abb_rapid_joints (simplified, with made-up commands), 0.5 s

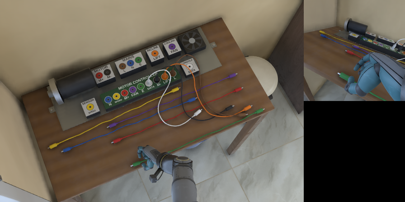R joints 8 19 -14 134 97 40 -95, 437 -5 35, 1 50 -87, 100 -2 0, 10, tips 14 23 90, 14 56 91, 6 37 62. Torso joints 492. Base. Camera 153 65 1424, 32 -14 -94, -41 -91 -1
MoveAbsJ [8.0,19.0,-14.3,133.7,96.8,39.8,-95.2], v10, fine, tool0;
g_MoveTo 10.3;
Set_thumb [14.4,23.3,90.0];
Set_index [14.4,55.5,91.2];
Set_middle [5.7,36.8,62.3];
Set_torso [492.0];
Set_base [0.0,0.0,0.0];

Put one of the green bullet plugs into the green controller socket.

MoveAbsJ [6.6,26.2,-11.9,133.8,110.4,39.8,-106.2], v80, fine, tool0;
g_MoveTo 10.6;
Set_thumb [14.5,23.2,89.9];
Set_index [14.2,55.5,91.1];
Set_middle [5.7,36.9,61.7];
Set_base [0.1,-0.1,0.0];
